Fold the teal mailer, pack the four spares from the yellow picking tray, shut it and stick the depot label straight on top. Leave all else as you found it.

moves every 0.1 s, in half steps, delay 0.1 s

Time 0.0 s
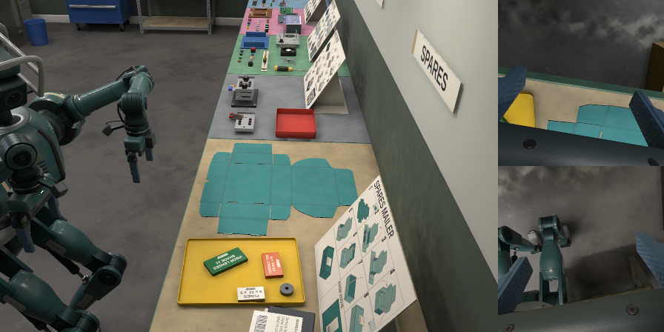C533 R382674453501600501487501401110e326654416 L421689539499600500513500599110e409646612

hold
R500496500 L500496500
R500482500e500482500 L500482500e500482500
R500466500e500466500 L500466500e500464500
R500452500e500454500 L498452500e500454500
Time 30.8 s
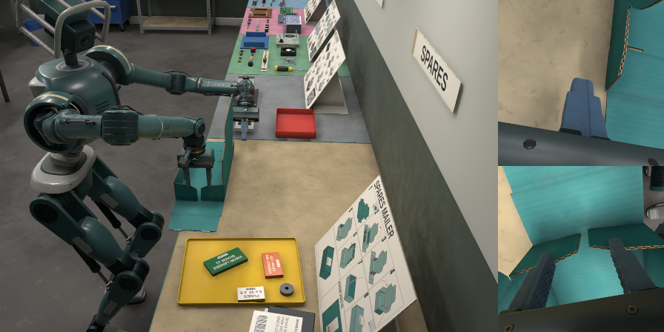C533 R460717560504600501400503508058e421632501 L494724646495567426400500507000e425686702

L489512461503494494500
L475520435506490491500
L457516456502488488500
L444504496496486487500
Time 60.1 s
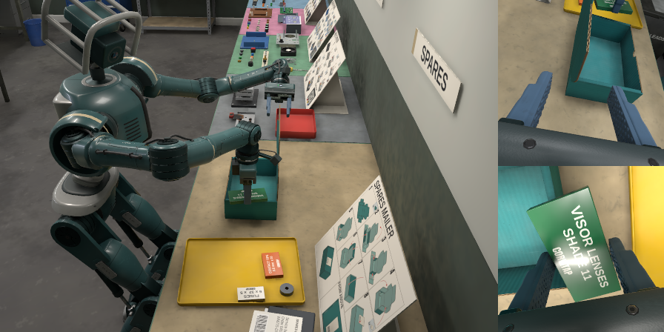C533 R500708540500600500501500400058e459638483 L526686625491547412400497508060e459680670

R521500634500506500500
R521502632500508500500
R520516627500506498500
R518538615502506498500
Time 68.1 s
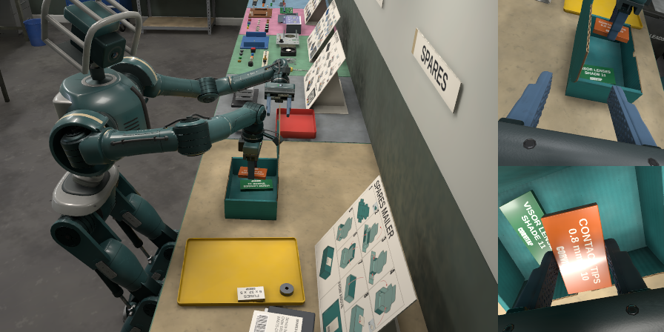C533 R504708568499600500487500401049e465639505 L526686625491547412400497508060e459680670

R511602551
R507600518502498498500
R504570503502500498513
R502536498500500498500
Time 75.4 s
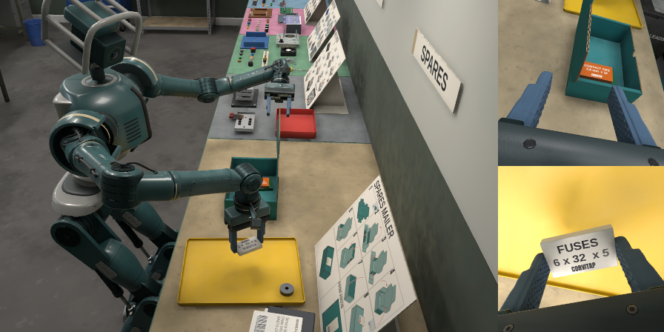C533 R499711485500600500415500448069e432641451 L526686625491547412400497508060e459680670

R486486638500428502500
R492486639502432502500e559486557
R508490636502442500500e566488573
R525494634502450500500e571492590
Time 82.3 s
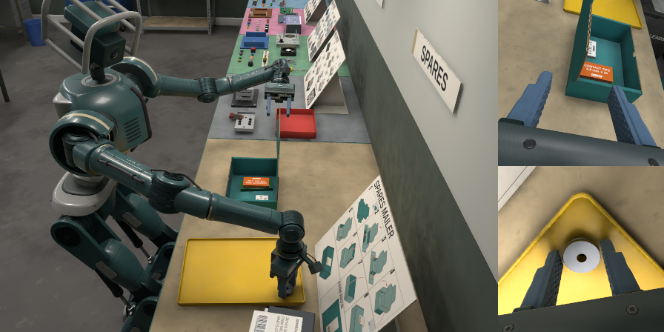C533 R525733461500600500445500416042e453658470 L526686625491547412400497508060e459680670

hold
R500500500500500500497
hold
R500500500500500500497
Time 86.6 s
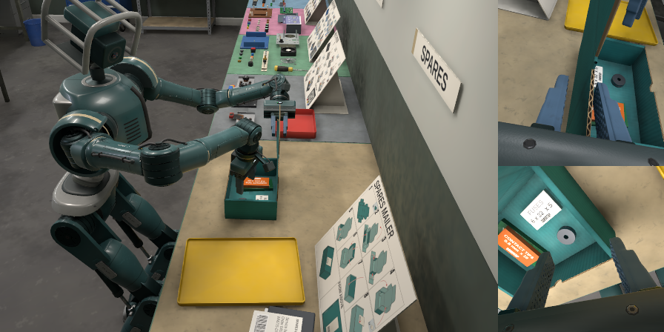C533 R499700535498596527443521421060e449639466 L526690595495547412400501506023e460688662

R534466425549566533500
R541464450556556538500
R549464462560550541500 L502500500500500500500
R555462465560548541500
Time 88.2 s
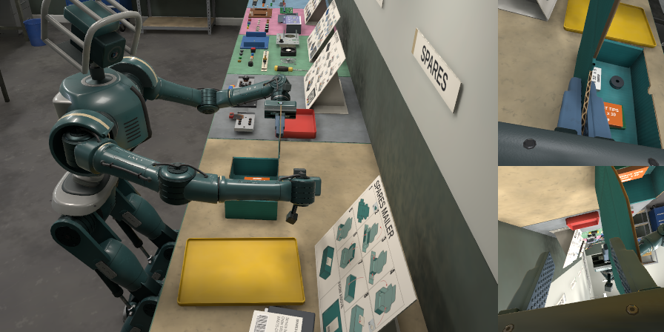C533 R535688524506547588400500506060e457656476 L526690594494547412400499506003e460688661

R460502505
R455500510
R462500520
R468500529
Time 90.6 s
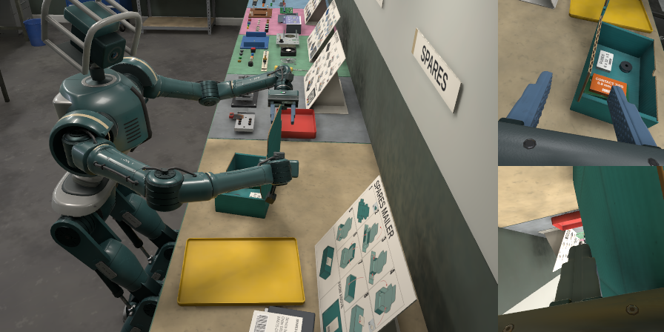C533 R523688546506547588400500507000e451654467 L531689617493547412400500507060e462680665

L546504482
L529508438
L502508443
L478504476
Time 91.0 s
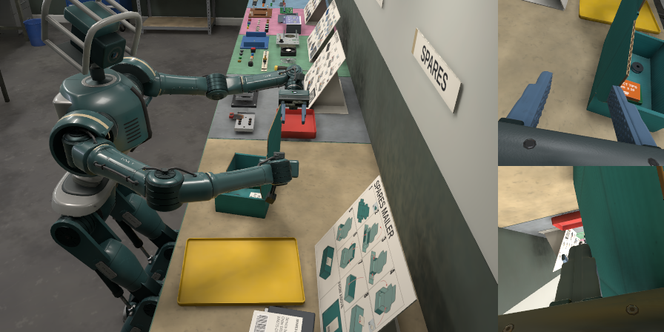C533 R523688546506547588400500507000e451654467 L540689614493547412400500508060e470671655

L465502494
L462500487
L465500478
L469500470
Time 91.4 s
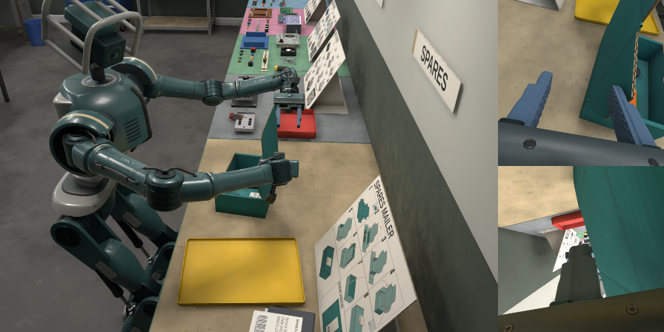C533 R523688546506547588400500507000e451654467 L534690610493548412400500507059e464680661

L473500467e486528501
L476500463498500500493
L474500461
L473500459500500502484
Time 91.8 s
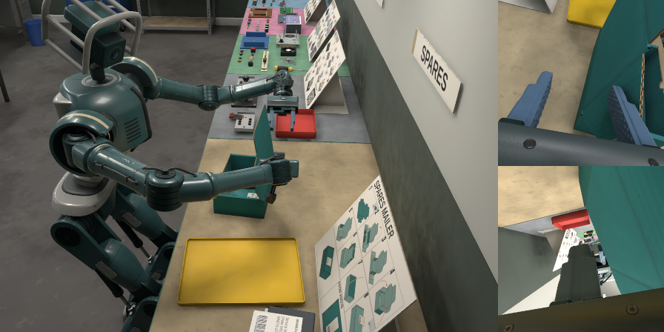C533 R523688546507547588400500507000e451654467 L527690602493547412400500508054e460687663

L482500452
L493502448500500500484
L504500454
L511500463500500500466
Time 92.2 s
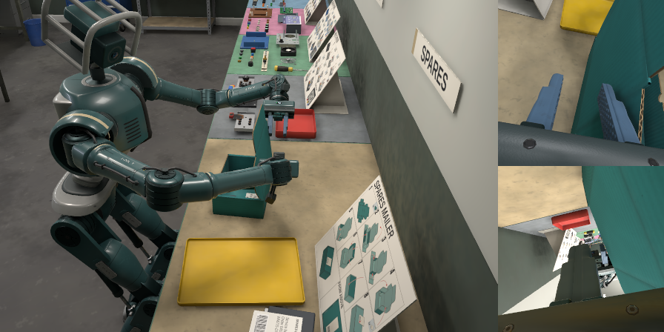C533 R523688546507547588400500507000e451654467 L524690593493547412400500508034e460689661

L510502475
L508504491
hold
hold
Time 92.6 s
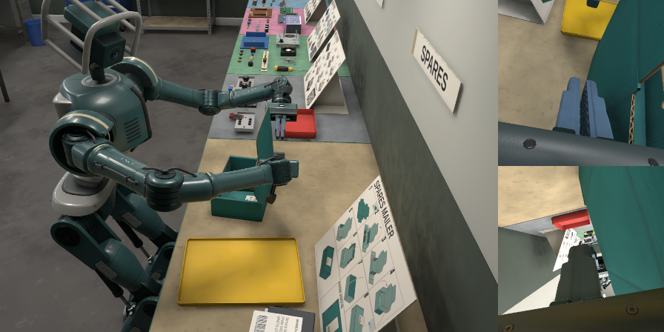C533 R523688546507547588400500507000e451654467 L526690589493548412400499508000e462688657

hold
R502500476500500500540 L508478512498504498500
R502500452500500500540 L514454523499510494500
R503500436500500500540 L519434532497512491500
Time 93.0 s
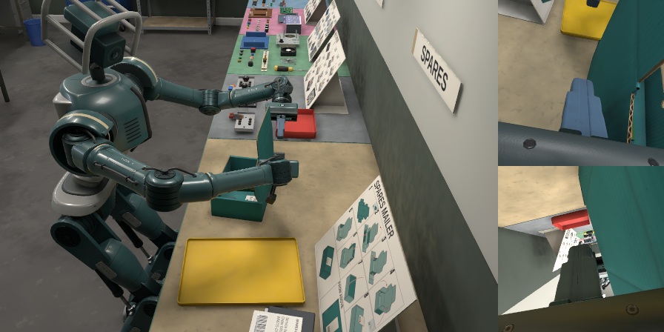C533 R523688543507547588400500508007e450655466 L527687590491547412401500510000e464684657

R502500429500502500540 L514428535497514493540
R499500427500508500539 L497434538499514494540
R492502430500514500500 L475446536501510494540
R488500443500518500500 L462466532501504496538
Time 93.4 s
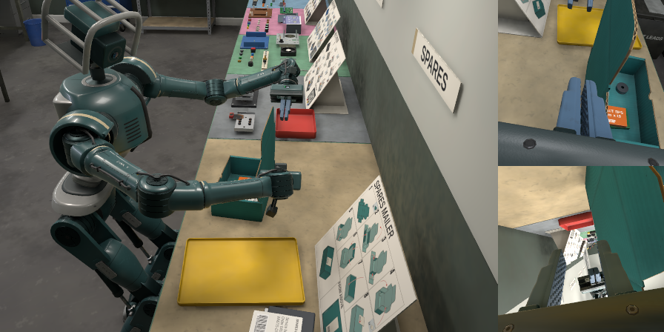C533 R524688529509547588401500510039e446655461 L529674597485547413402505519008e468675656

R487500459500516500500 L460484521
R494500479500510500500 L474498512
hold
hold
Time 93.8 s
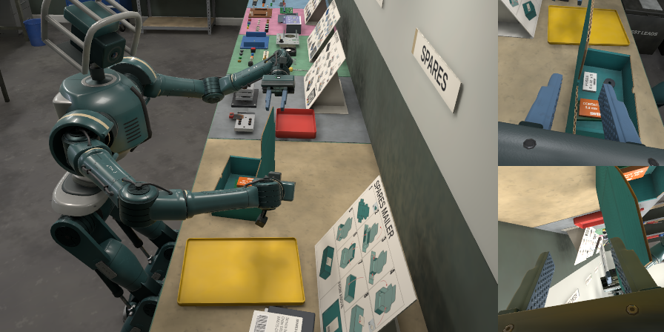C533 R521688520519547586402500521060e438655454 L521669602485548413402507521046e464677663

hold
L495512473500500502484
L492528444
L489538425
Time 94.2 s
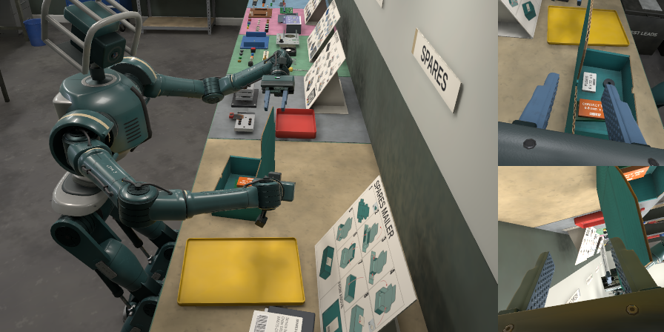C533 R521688520519547586402500521060e439655454 L520671598484547413402506521038e464680661

L487538423e499534469
L488534433e502530468
L491526448500500502470
L495514471
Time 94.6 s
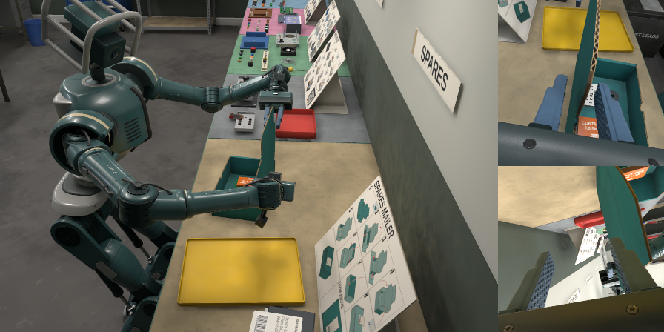C533 R521688520519547586402500521060e439655454 L518679582484547413402506521026e464686655

L500506490
hold
hold
L504500499500500502500
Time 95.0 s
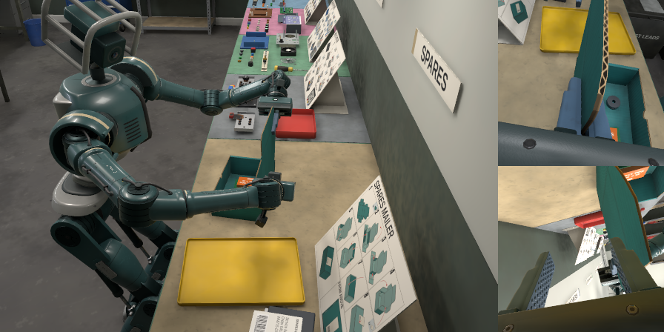C533 R521688520519547586402500521060e439655454 L518680580484547413402505521003e465686654

L509500497501500504500
L509500497501500506500
R498500500 L509502497501500506500
R493500503 L506506499
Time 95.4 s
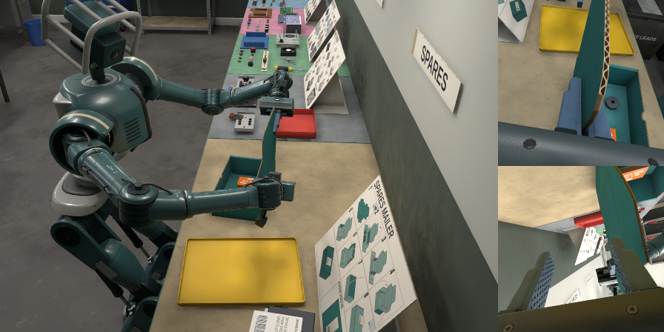C533 R521688520519547586402500521060e438655454 L519680580482547414402501521003e466684652

R489500506 L502508498
R482500509 L502510500
R474500510
R469500515
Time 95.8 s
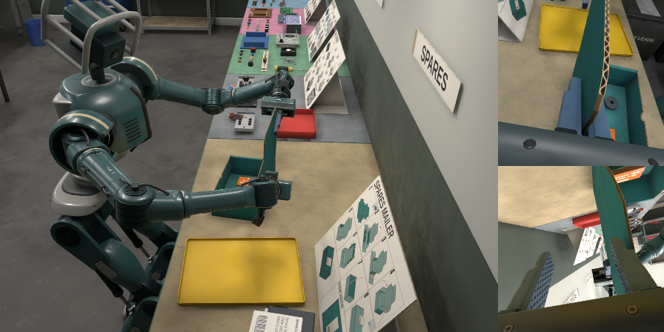C533 R518688521519547586402500521060e436655452 L520680579481547414402500521003e466684652

R468502523e482492487
R472502530e489490492
R480502535 L502510498
R489500527
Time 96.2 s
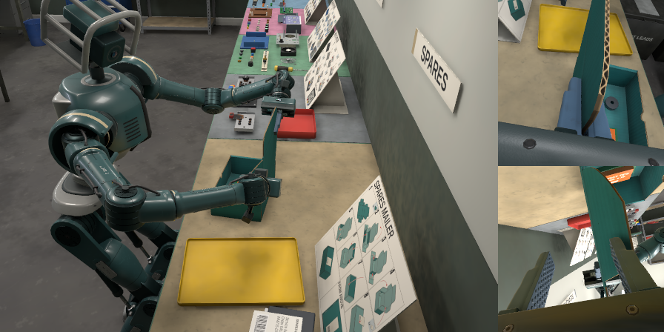C533 R512688525519547586402500521060e433654450 L520680580480547414402500522003e466683652

hold
hold
hold
R496500522500502500500
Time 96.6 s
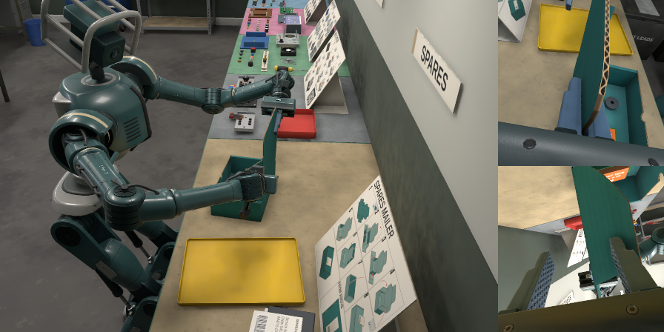C533 R510688528519547586402500521060e432653450 L520680580481547414402500522003e466683652

R491500541500504500492
R489500551
R491500553500502500486
R502500555
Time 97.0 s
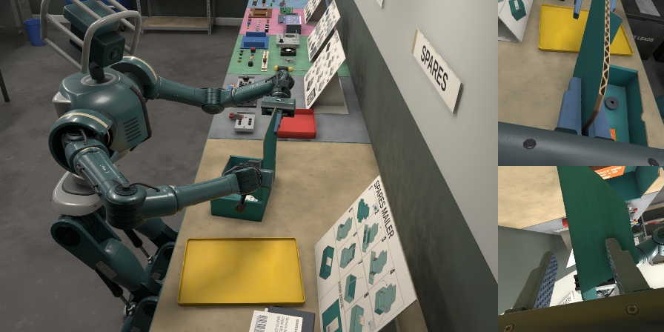C533 R508688537520547586403501523046e434653451 L520680580481547414402500522003e466684652

R514502557500500500483
R522502549
R524502535502500502463
R521500518
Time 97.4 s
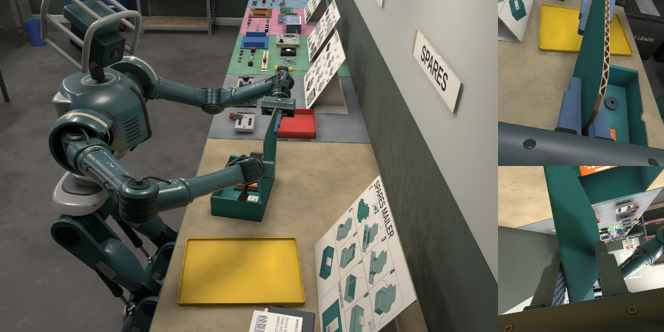C533 R511688547520547586403500522020e441653456 L520680580481547414402500522003e466684652

R513500504 L502510500500498500537
L500506500
L500504500
hold
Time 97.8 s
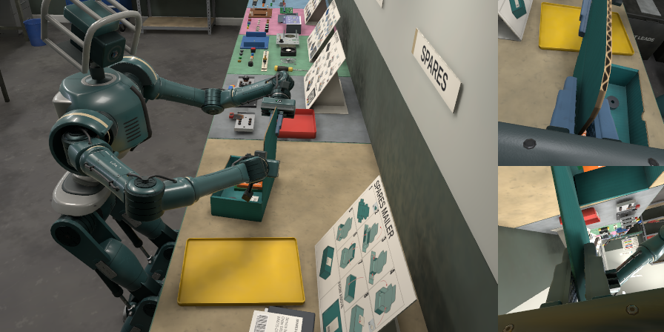C533 R513688548519547586402499522009e442653457 L520681579481547414402500521016e466684652

L501496504500500500540
R502504500 L508486526
R502506500 L515472553500502500500
R502508500 L520458581
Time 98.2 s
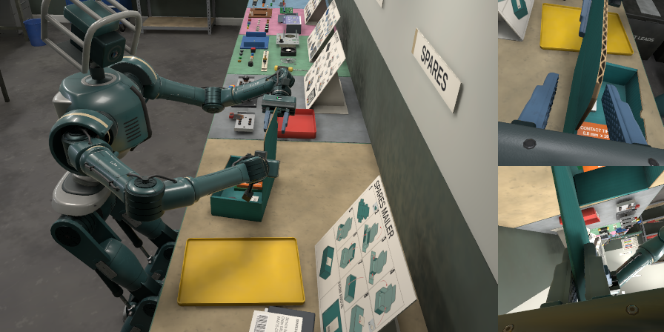C533 R513688548519547586402499521009e442653457 L521678583481547414402500521052e466683653

L531454591
L563472570500490500500
L591500538500482500500
L575550525500484500500
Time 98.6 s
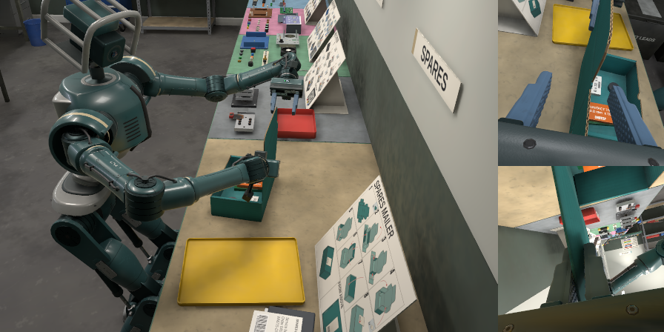C533 R513688548519547586402500521009e442653457 L531671600485547413401500517060e469673656

L544590526500490500500
R500508500 L520596526
L509572518
L503540509
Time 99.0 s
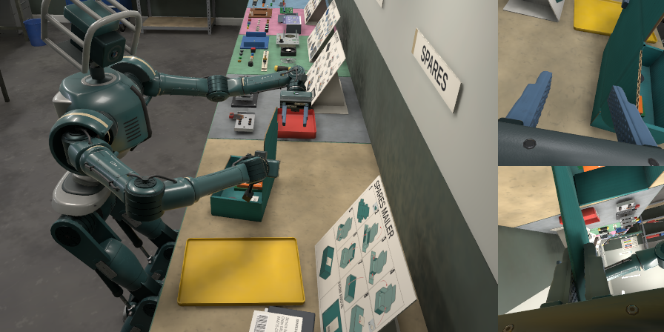C533 R513688548519547586402500521009e442653457 L539687605490547412401500511060e471671652

hold
hold
hold
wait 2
L502500502
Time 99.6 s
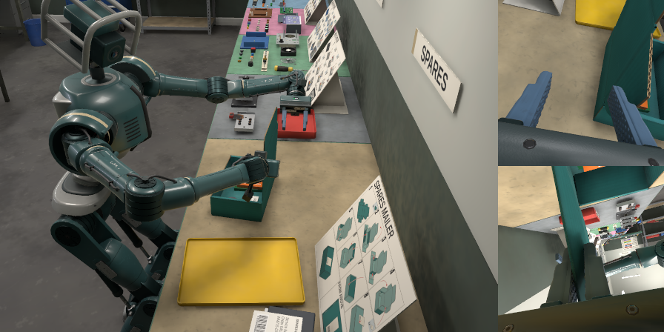C533 R513688548519547586402500521009e442653457 L539690606490547412401500511060e470672652

hold
hold
hold
L481500505500498500500
L460500509
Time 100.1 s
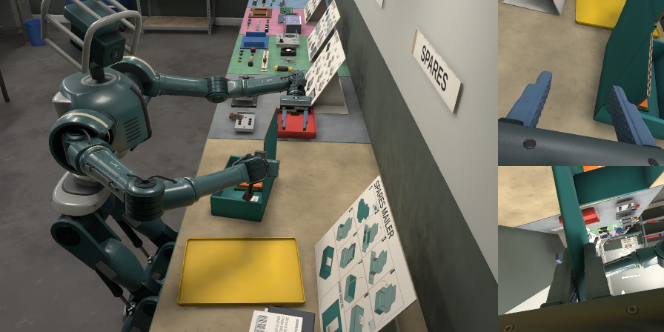C533 R513688548519547586402500521009e442653457 L539690606490547412401500511060e470672652

L452502506500502500500
L458500495500508500500e478534520
Re500492500 L462500483500510500500e493520505
L464502473500512502500e490520500
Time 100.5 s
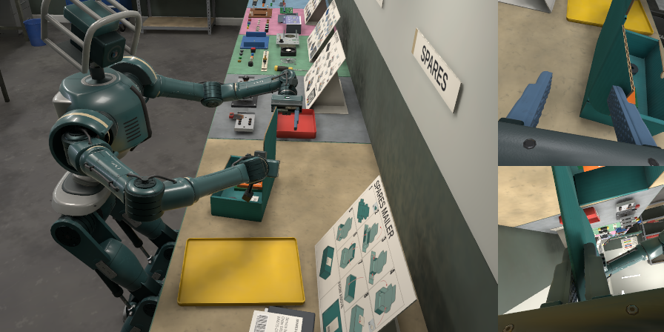C533 R513688548519546586402500521009e442653457 L529690606488547413401500513060e463682661

L468502464500512500500
R502508500498502500500 L471502458500510500492
L473500457500506500500
L474502455500502502487
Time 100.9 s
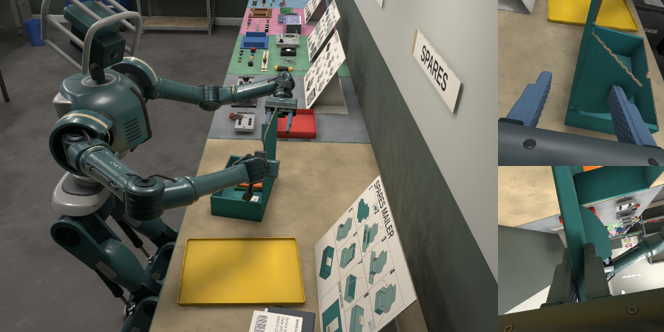C533 R513688548519546587402500522009e442653457 L523690600482548414402500521056e462685660

L480500452
L489500447498500500483
L501500451
L507502461500500500465
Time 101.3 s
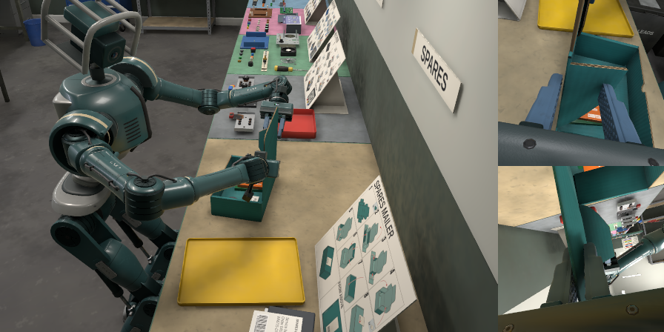C533 R513688548519546586402500522009e442653457 L519690591481547414402500522035e462688658

L508502477
hold
hold
L500502498
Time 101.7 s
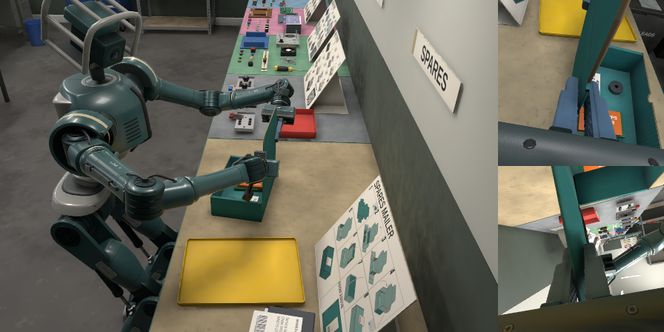C533 R513688548519547586402501521009e442653457 L520690586480547414403500522007e463687655

hold
hold
R502504500500504502540
R498500498500504502540
R493500484498502500540
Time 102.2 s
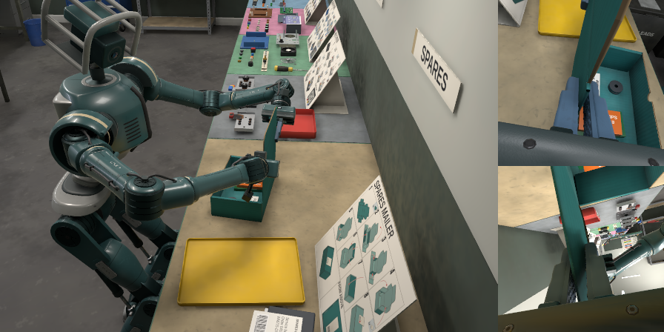C533 R513689548519547586402500522016e442653457 L520690586480547414403500523007e464687655

R486498467498500500540
R478500443500500500500
R477498425
R482492418 L496502501499498492500
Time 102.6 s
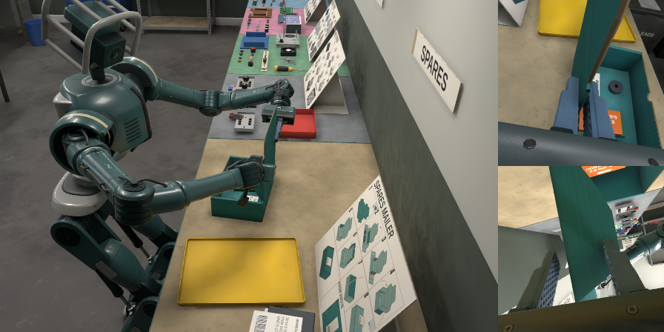C533 R509688539520547586402500522051e437653453 L520690585480547414403500522007e463687655

R494478422498500502529e463488477 L485504503497498483500
R498460441481500505500e481458491 L470508509492498466500
R500444467464500508500 L457512511488498451500
R500444522455500510500 L451520514488498443500
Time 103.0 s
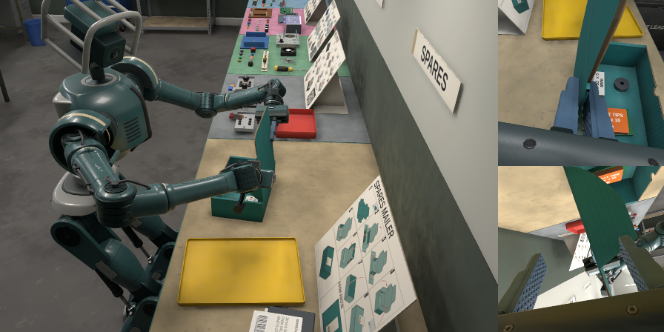C533 R507682524519555581403500522082e429649448 L515691586489546412404519522007e459691660

R503450574453500512500 L451528516486498441500
R496468613454500510500 L457532515487500445500e415556534
R490484636458500509500e573408606 L465532514490500454500
R481496651464500508500 L478528510492500466500
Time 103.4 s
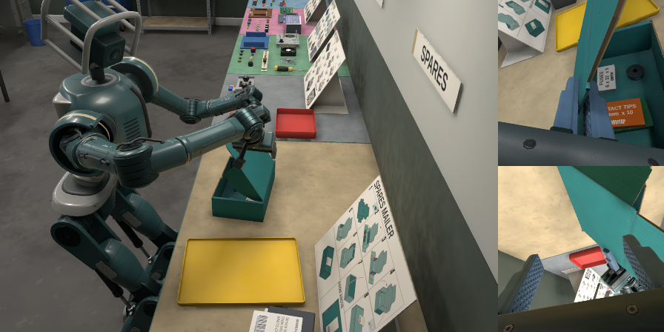C533 R506672545513582556402500522085e443627465 L504696589508537408423561518007e438706670

R474504656470500507500 L486520508496498479500
R463514652479500504500 L495514505498498489500
R455522636486500501500e530462615
R452530587493500495500 L503506505
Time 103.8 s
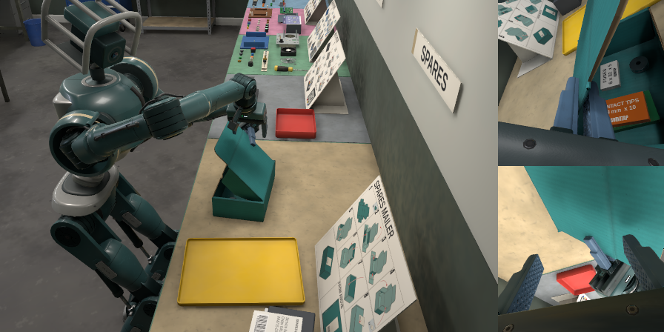C533 R500674574509591541402500522085e453618486 L501698589512533407430570516007e433708671

R455536537496502489500
R466542508496500479500
R477546506495500473500
R490550500495500473500
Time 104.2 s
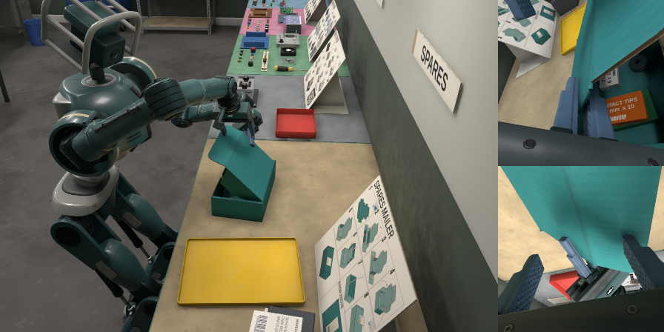C533 R491683583524590536404516523084e451609498 L501699589511534407431570517007e433708671

R502552498494498475500
R511552496494498479500 L506500501498498500500
R515548495495500483500 L502502502497498495500
R509532494496500489500e494488533 L502502502
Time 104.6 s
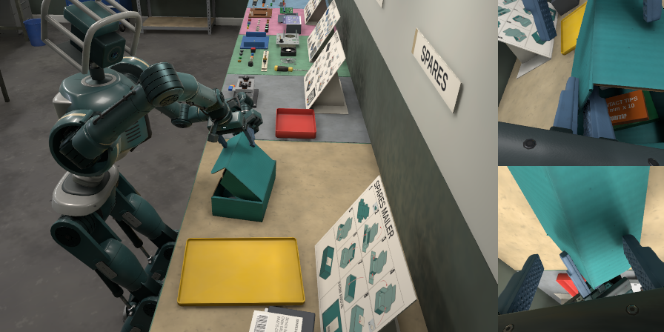C533 R493692583538586533408532522085e449604506 L501699590512533406432572517007e432709671

R505516495e495492517
hold
hold
R511522494 L497508504497498491500
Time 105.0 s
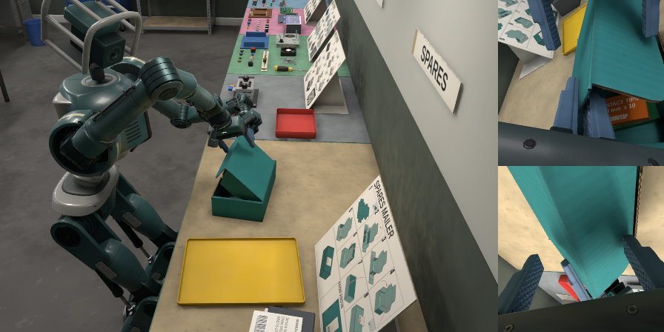C533 R493694582539586533408534521085e448603508 L501699590512533406432572516007e432709671

R518542491 L491516505495498483500
R518546491e524530502 L487520506494498479500
R513542494e528538491 L485522505494500477500
R507538495e527542485 L485524505492500474500
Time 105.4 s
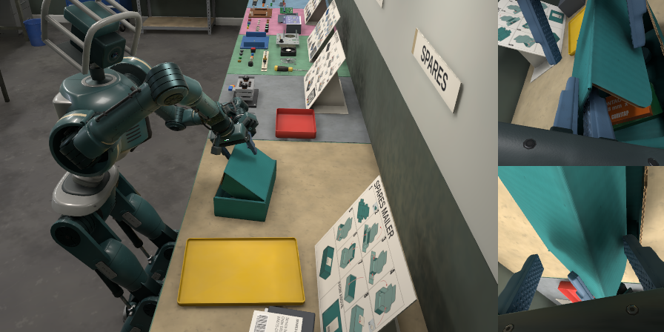C533 R495702582539586533408533521086e453609508 L499703590519527406446583512007e424713671

R505534497e525540486 L485526505492502474500
R502528498 L485524503494502479500
R500522498500500498500 L485524503495502481500
R498518498 L485524503495504481500
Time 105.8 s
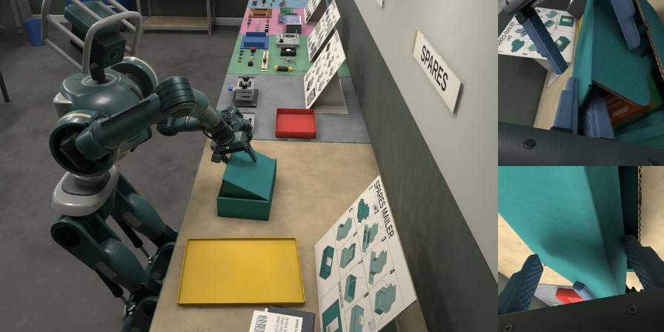C533 R495708582539586533408534521086e456614507 L497706591524519405460591508007e418717669

R500512498500500502500 L489522502497504483500
R502506498 L492516501497502491500
hold
hold
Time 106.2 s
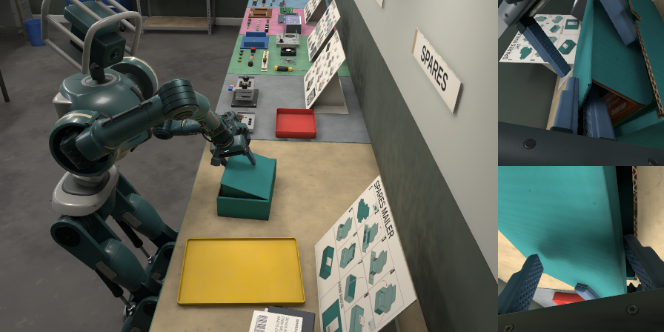C533 R494711582538587533408532521086e457616507 L496709591525514404471595506007e413719667

hold
R487498506503494507500
R472498511505486515500 L496504501500502502527
R468494511506490521500 L498500500
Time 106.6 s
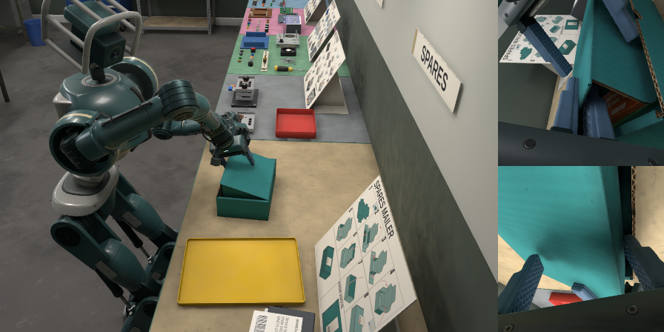C533 R491710583531588536405527517085e457617506 L496710591525514404470595507012e413719667

R475492506504496523500 L500494502500502502500
R481496503503498517500 L505490519
R492502501501500508500 L509492542
L511496563
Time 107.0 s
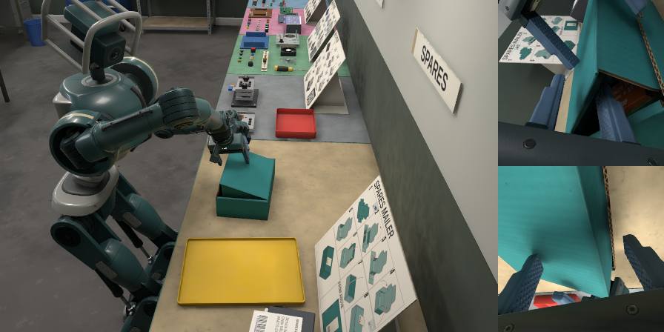C533 R488709584522590538403517516086e458619502 L496708596524515404470595507034e413718669

R496504499499500504500 L513496573502498502500
R492504497502500513500 L523484575509490516500
R487504492504500523500 L532472569518480534466
R486510487504500523500 L531472544529478552500
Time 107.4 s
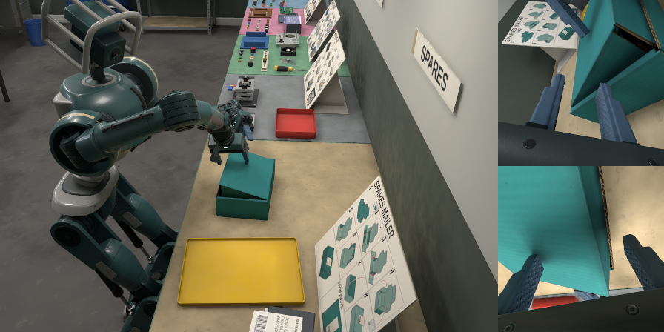C533 R487709583517591539402511516085e459621501 L500706610527521406461592509034e414714675

R488520486503500519500 L521480518537480567500
R492524486501500514500 L515486507540480574500e583420533
R496524487500500512500 L511488506540478574500e591436504
R499522492 L507486505539478576500
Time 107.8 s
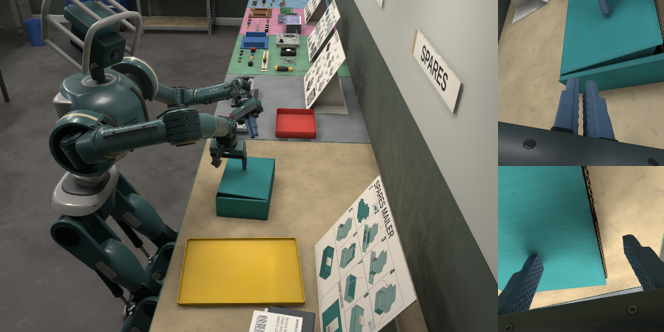C533 R485712581505591541401499515085e460628495 L505702614521558421421557522002e427697686

R499520496 L506484503538480574500
R500512498 L504484501532484561500
L502486500523488545500
L502492502514492525500
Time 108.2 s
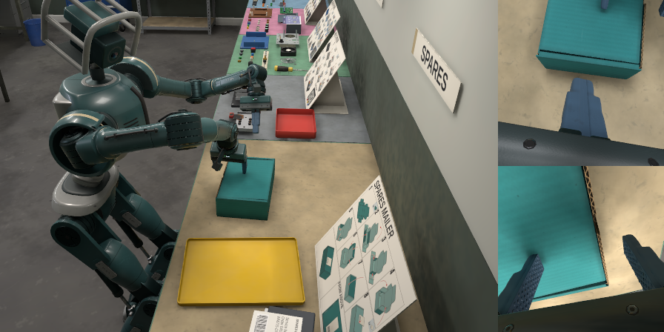C533 R485715580504591541401498515085e461631495 L506699615495581441402507518000e447686680

L500498500505498507500
hold
hold
R500468498
